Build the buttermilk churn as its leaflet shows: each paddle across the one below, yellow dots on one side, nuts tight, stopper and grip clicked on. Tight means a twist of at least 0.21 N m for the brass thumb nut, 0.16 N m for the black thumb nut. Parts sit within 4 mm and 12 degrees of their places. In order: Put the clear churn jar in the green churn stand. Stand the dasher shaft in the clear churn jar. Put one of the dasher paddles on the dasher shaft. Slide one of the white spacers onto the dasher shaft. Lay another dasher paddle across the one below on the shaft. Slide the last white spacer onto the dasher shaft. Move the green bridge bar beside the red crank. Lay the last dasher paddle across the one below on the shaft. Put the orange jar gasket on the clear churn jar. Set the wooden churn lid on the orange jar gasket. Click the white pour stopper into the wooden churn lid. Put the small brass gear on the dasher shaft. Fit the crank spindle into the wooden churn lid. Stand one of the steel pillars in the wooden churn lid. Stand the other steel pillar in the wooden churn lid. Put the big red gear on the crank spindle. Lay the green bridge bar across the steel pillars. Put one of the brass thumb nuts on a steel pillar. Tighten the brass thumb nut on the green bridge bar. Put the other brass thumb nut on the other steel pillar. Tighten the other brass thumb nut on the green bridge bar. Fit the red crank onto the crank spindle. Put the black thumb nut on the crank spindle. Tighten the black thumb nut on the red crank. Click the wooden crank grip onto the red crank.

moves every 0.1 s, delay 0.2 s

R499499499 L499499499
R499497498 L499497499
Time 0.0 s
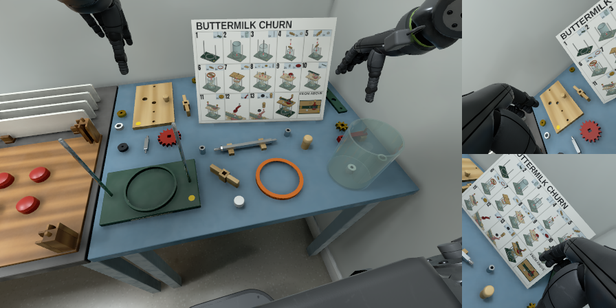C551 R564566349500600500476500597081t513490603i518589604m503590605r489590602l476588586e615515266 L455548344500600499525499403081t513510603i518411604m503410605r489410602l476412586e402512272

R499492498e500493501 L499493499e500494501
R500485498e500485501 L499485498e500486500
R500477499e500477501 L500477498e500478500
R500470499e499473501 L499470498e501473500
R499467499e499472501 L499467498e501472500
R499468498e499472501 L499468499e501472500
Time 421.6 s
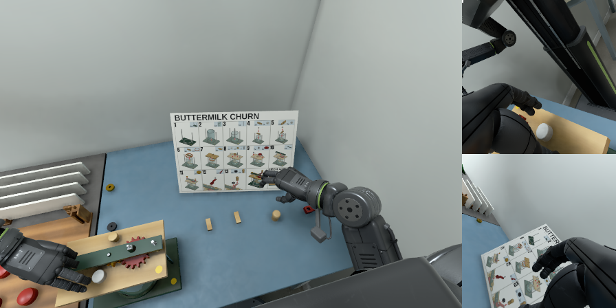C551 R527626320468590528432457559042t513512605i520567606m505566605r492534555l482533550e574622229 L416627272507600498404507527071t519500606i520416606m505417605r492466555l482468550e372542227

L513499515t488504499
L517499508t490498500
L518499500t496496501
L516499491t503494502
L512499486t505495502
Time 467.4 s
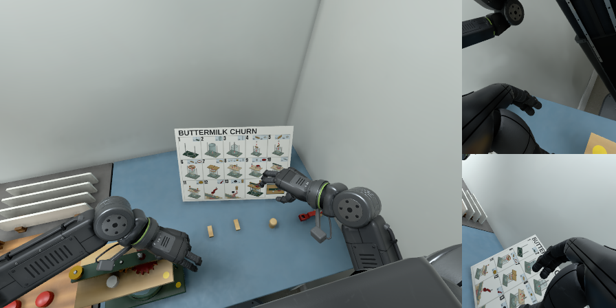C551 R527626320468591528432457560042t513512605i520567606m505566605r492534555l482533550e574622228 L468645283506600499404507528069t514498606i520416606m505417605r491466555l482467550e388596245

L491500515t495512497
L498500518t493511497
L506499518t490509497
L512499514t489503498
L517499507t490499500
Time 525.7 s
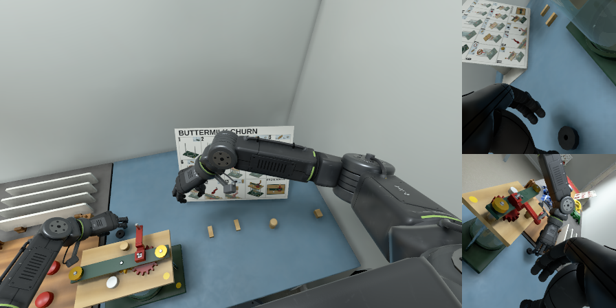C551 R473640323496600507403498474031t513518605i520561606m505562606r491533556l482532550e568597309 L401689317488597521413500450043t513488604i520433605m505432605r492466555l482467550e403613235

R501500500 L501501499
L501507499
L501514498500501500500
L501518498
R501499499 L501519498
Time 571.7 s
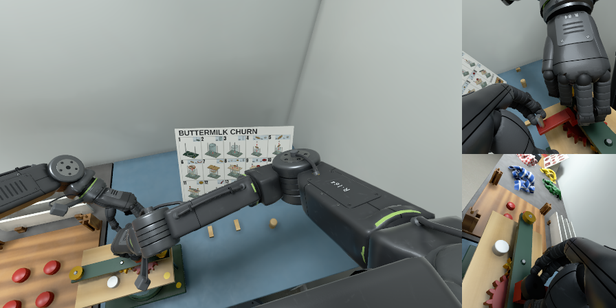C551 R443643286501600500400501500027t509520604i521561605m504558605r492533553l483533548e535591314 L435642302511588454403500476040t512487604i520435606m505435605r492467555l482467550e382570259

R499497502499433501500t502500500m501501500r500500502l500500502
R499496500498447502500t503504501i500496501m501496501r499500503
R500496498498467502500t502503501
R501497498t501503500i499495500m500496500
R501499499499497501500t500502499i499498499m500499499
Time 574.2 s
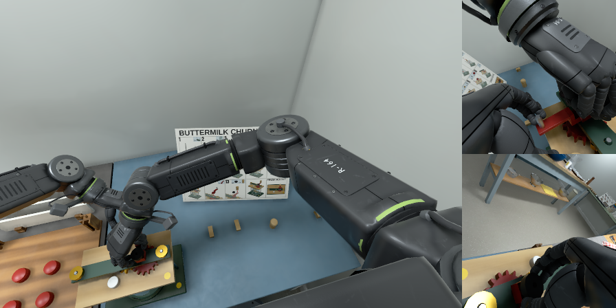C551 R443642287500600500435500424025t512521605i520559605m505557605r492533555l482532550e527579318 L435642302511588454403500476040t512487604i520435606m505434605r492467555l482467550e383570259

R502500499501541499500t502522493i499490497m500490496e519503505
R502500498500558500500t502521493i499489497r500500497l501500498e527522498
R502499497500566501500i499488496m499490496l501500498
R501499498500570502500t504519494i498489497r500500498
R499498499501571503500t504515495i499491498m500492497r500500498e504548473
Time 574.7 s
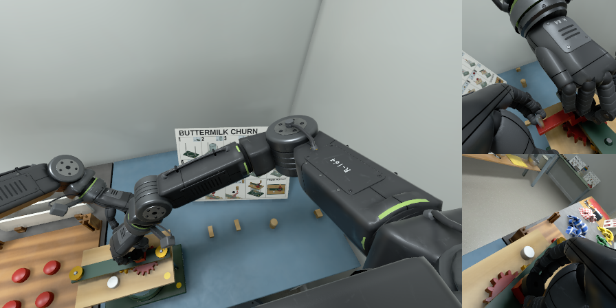C551 R444643286502600500405502469020t510524604i520557605m505556604r492533553l483533548e534584317 L435642302511588454403500476040t512487604i520435606m505434605r492467555l482467550e382570259

R499498500501554503500t502507498i499497499m501497499r500500499
R499498500501530502500t500500499i500501500m501501500r500500501l500500501
R499499500501493501500t500499500i500502500m500502500
R500500499501462500500i500503500m500502500e502469520
R502500499500441499500t501500500i500503500m500503500
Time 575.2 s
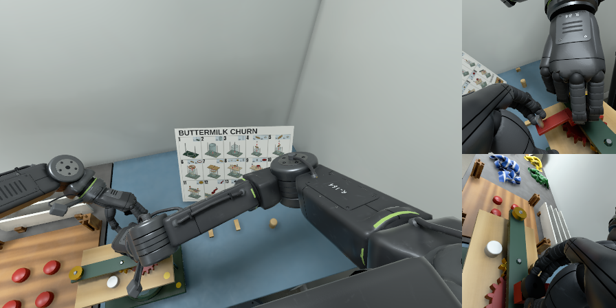C551 R443642287500600500405500531024t509520604i520558605m506557604r492533552l483533547e535596311 L435642302511588454403500476040t512487604i520435606m505434605r492467555l482467550e382570259

R502500500500433499500t501499500i500504500m500504500
R501499502499433500500t501498500i500502500e480455516
R499497503499435501500t500498500m500502500
R499496501498447502500t502504501i500497501m500496501r500501503l500500502
R499495498498466502500t502504501m500496501
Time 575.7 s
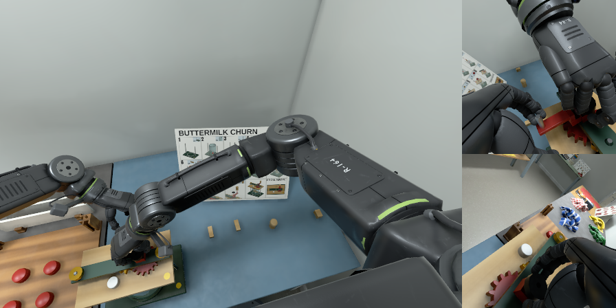C552 R444644286502600501411502454030t510519604i520562605m505561604r492533553l483533548e532580318 L435642302511588454403500476040t512487604i520435606m505435605r492467555l482467550e382570259

R501497497i500496500l500500502
R502499499499497500500t501502500i500499500
R502500499500512500500t501509498i499496499m500497499r500500499l500500499
R502500499500533500500t502516495i499493498m499494497r500500497l500500498e514498506
R502500498500552500500t502516495i499492498m499493497l501500498e525515501
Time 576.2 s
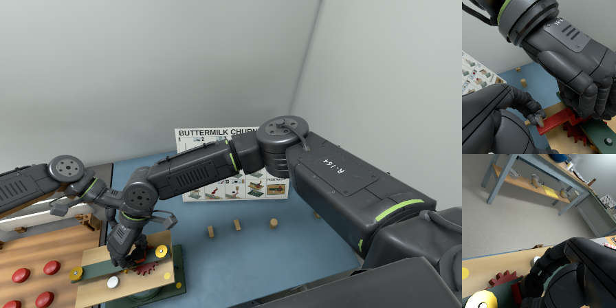C551 R443643287500600500433500426024t512521605i520559606m505557605r492534556l482533550e527579317 L435642302511588454403500476040t512487604i520435606m505435605r492467555l482467550e382570259

R502499497500564501500i499491498m500493498l501500498e528534492
R501499498500569501500t504514496r500500498l501500498
R500498499501572502500m500493498r500500498
R499498500501563502500r500500498l500500498e498540474
R499498500501541503500t506512497m500494498r500500498l500500498
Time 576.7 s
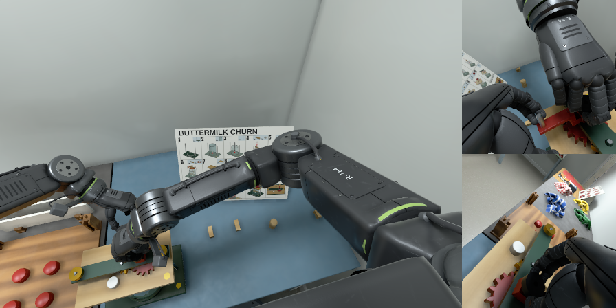C552 R443643286502600499400502491020t509524604i520558605m505556605r492534552l483533547e535587316 L435642302511588454403500476040t512487604i520435606m506434605r492467555l482467550e382570259

R499498500501520502500t506512497i499494498m500495498r500500498
Rt506511498i499495499m500497499r500500498l500501498
Rt507511498i499497499r500500498
Rt507510498m499498499r499501498
Rt505508498i499498499
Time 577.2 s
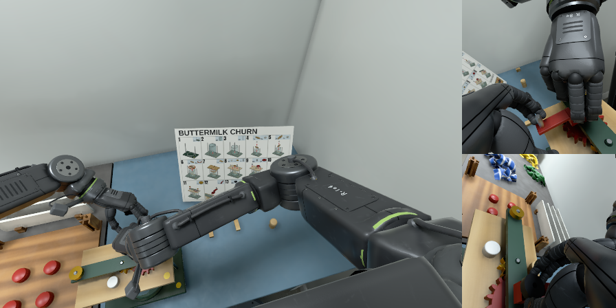C551 R443643287499600500407499537021t510522604i520557605m506555605r492534549l482534544e534598309 L435642302511588454403500476040t512487604i520435606m505434605r492467555l482467550e382570259

Rt502503500i500499500m500499500r500500501
R500499499500496500500t499500500i501500500m500501500
R500500499500478499500t500499500i501501500m500502500
R501501499500455499500t500499500i500502500m500503500e503466524
R502501499500439499500t501498500i500503500m500503500
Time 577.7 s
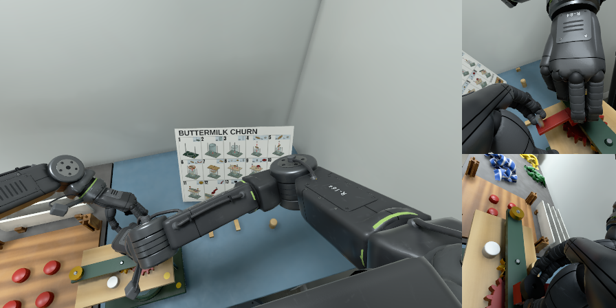C551 R443643286500600500405500531024t508520604i520557605m505556605r492534549l482534544e535597310 L435642302511588454403500476040t512487604i520435606m505434605r492467555l482467550e382570259

R502499500500433500500t501496500i500505500m501506500l500499501
R501498502499434501500t502496500i500504500m500505500r500500502l500500503
R499497503499435501500t503500500i499500500m500501500r500500505l500499506
R499496501498449502500t503507500i499496500m500496500r500500506
R500496498498468502500t502507500i500496500
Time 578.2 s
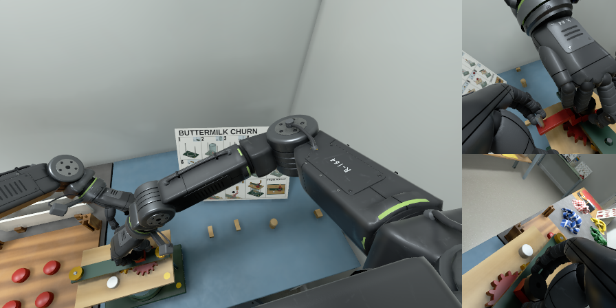C552 R444643286502600501412502452034t510516605i520562605m506562605r492534550l482533545e532580318 L435642302511588454403500476040t512487604i520435606m505434605r492467555l482467550e382570259

R501497497498487501500i500496500m500496500
R502499498499498500500t500502499i500499500m499500500
R502499498500514500500t501514496i499494498m499495498r500500499l500500499
R502500499501535500500t502525492i499489497m499491496r500500497l500500498e516501505
R502500498501554500500t503526491i499487497m500489496l501500498e527519499
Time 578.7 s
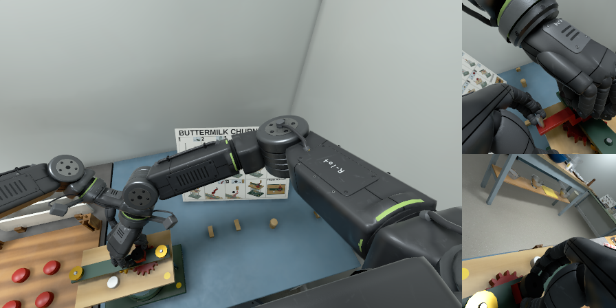C551 R443642286500600499434500424026t512520605i520559605m505558605r492534555l482533550e527579317 L435642302511588454403500476040t512487604i520435606m505435605r492467555l482467550e382570259

R502499497500565500500t504525491i498486496m500489496l501501498
R501498497500570502500t506523492r500500498l501501498
R500498499500572502500t508520493i498488497m500491497r500500498
R499498500501560503500t504511498i499494499m500495499r500500499e498540474
R499498500501538502500t500501500i501500500m500501500r500500501l500499501
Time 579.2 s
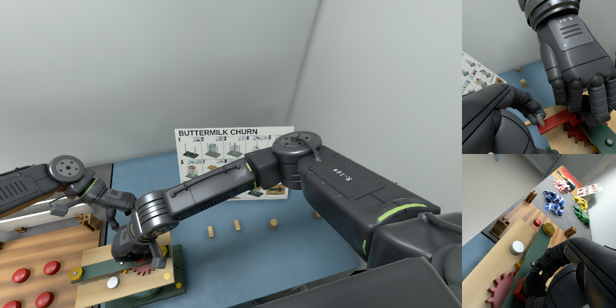C552 R443643286501600499400502504020t509524604i520558605m505556604r492534552l483533546e536592313 L435642302511588454403500476040t512487604i520435606m506434605r492467555l482467550e382570259

R499499499501504501500t500500499i500501500
R500500499501470500500t501500500i500503500m500502500
R501500499500446500500t502500500i500503500m500503500
R502499500500435500500t502499500i500504500m500503500
R501499501499433500500t501498500m500504500
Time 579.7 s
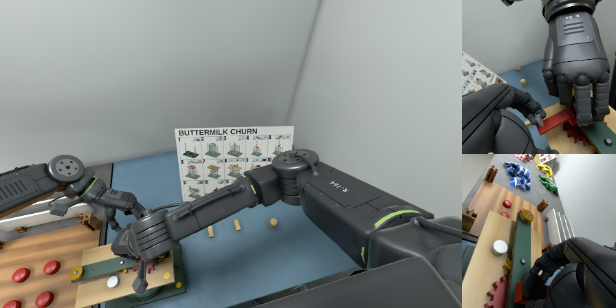C551 R443643286501600500400501506027t508520604i521560605m505558604r492534552l483532547e535592314 L435642302511588454403500476040t512487604i520435606m505434605r492467555l482467550e382570259

R500498503499434501500t500498499i500501500
R498496501499441502500t504503500i499496500m500497501r499500503l500500503
R499496499498460502500m500497501
Ri499495500m500496501
R502498498499495500500t502501500i500499500m501500500r500500501
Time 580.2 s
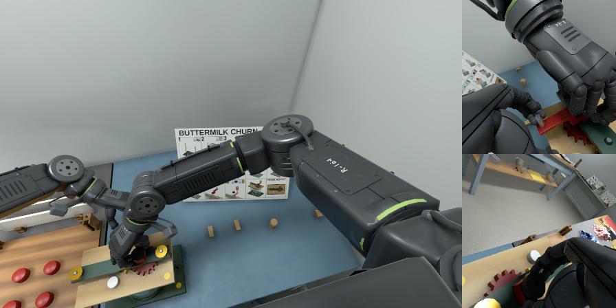C551 R443643286500600501431501427027t511520604i520560605m505559605r492534555l482532549e528580317 L435642302511588454403500476040t512487604i520435606m505434605r492467555l482467550e383570259

R502499499500507500500t502514497i499494499m500494498r500500499l500501499
R502500500501528500500t503526491i499488496m500489495r500500497l500500498
R502500499501549500500t502521494i499490498m500491497l501500498e524513502
R502499498500563500500t503520494i499489497m500490497l501500498e529532493
R501499497499569501500t504520494i498488497r500500498l501500498
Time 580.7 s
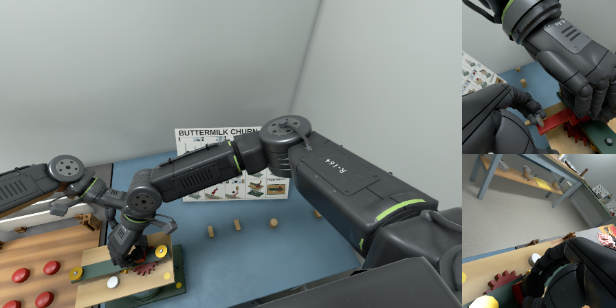C551 R444643287501600501418502442022t511523604i520558605m505557604r491534553l482533548e530580318 L435642302511588454403500476040t512487604i520435606m505434605r492467555l482467550e383570259

R500499499500572502500i498489497r500500498
R500499499501566502500t504514496i499493498m499494497e500542472
R500498499501546502500t501503500i500499500m500499500r500500501l500500501
R499499499501516502500t500499500i500501500m500501500
R500500499501480501500t500499500i500502500m500502500
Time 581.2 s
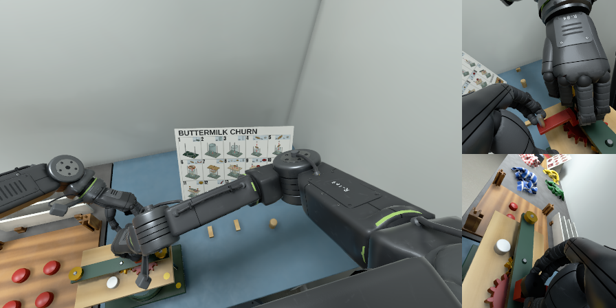C551 R443643286501600499403501525022t510522604i520558605m505556605r492534551l483533547e536596311 L435642302511588454403500476040t512487604i520435606m505434605r492467555l482467550e382570259

R501501500501452500500t500500499i500503500m500503500
R502500500500437499500t501500500i500503500m500503500
R501499501499432500500t500497500i500503500m500504500
R500497502499433500500t501496500
R499497502499436502500t503503500i500497500m500497500r500500503l500500502
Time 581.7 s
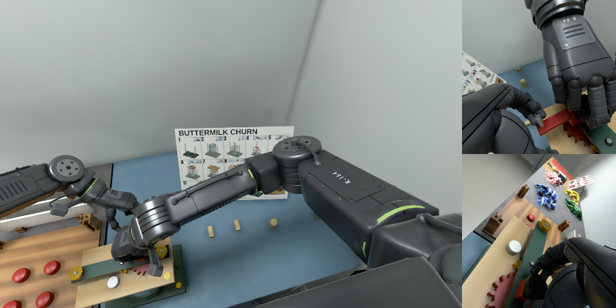C551 R444644286502600500404502473030t509519604i520561605m505560605r492534553l482533548e534585317 L435642302511588454403500476040t512487604i520435606m505435605r492467555l482467550e382570259

R499496500498455502500t503505500i500495500
R500496498498475502500l500500502
Rt501500500i499500500m500500501
R502499499500503500500t501511498i499495499m500496499r500500499l500500499
R502500499500524499500t503522493i499489497m499490496r500500497l500500498
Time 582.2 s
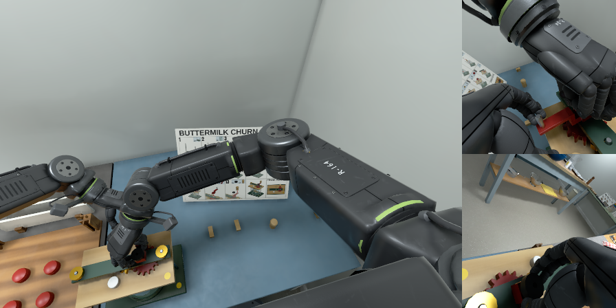C551 R443643286500600500435500424025t512520604i520558605m505558605r492534555l482533550e527581317 L435642302511588454403500476040t512487604i520435606m505435605r492467555l482467550e383570259

R502501499500545499500t503528490i499486496m499487495l501500498e523510503
R502500498500561500500t504523491i498487496m499490496l501501498e529529495
R502499498500568501500t504521492r500500498l501501498
R501499499501571502500t506519494i498489497m500491497r500500498
R500499499501569503500t506516496i499491498m501492498r500500498l500500498e502545471
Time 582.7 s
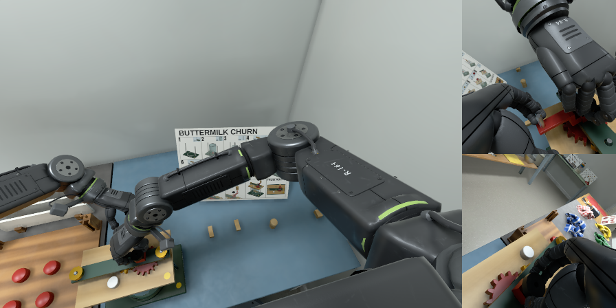C551 R444643286502600500404502473020t509524603i520557605m504556604r492534552l482533547e535587316 L435642302511588454403500476040t512487604i520435606m506434605r492467555l482467550e382570259

R499498500501550503500t506514496i499492498m501494498r500500498l500500498
R499498500501528502500t505512497i499493498m500495498r500500498
Rt505511498i499494499m500496499r500500498l500500498
Rt505509498i499495499m500497499r500501498
Ri499496499m500498499l500501499
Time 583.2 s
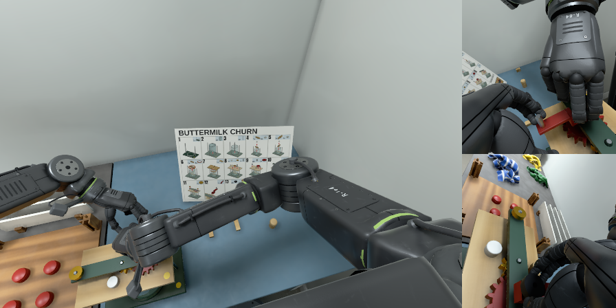C551 R443643286499600499407500536021t510522604i520556605m505555605r492534549l482534545e535599309 L435642303511588454403500476040t512487604i520435606m505434605r492467555l482467550e382570259

Rt505509498m499499499l500501499
Rt502504500i500498500m500499500
R500500499t499500500i501500500m500500501r500499501l500499500
R500500499500499500500t500499500i500501500m500501500
Rt500499500i500502500m500502500
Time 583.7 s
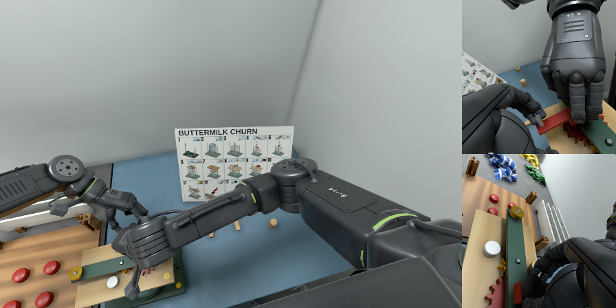C551 R443642286499600500407500537023t510520605i520557606m506555605r492534548l482534543e535599308 L435642302511588454403500476040t512487604i520435606m505434605r492467555l482467550e382570259

R501500499500489500500t501499500i500503500m500503500
R502500499500471500500t501498500i500503500m500504500
R502500499500455500500t502496500i500505500m500506500r500500502l500500501 Lm499501500
R502500499500446500500t503496500l501499504
R502499500500443500500t502498500r500501504 Lm500500499
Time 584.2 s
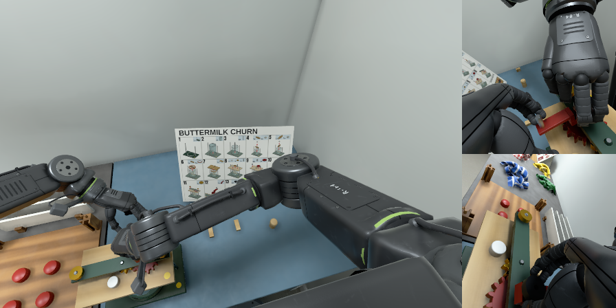C551 R443643286500600500401500511031t511517604i520561605m506560605r492533549l482533544e536595312 L435642302511588454403500476040t512487604i520435606m505434605r492467555l482467550e382570259

R501498501499443500500r500500503 Lm501500500
R500497501499453501500t500506500i500494500m500494500r500500504l500500504
Rt500508500i500490500m500490500
Rt500505500i500494500m500495500
Rt500504500i500494500m500495500
